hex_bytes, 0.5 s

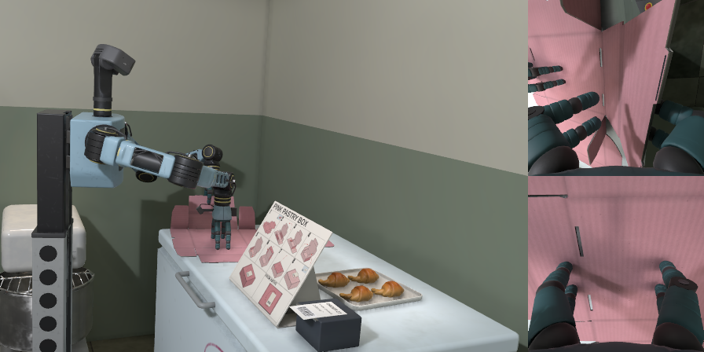R -118 598 2018, 0 100 0, -21 0 98, 112, tips 19 -66 131, 19 66 131, -19 66 131, -19 -66 131. L -172 535 2272, 8 92 -37, -20 38 90, 37, tips 19 27 111, 19 -26 111, -19 -26 111, -19 27 111. Base. Camera 612, 1 17 99, 100 -6 0

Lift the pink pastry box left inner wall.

8008008008008008001998008008008008008008008008008008008007FD3128B38797EE802ACB800800800800800800800800800800800800800800800
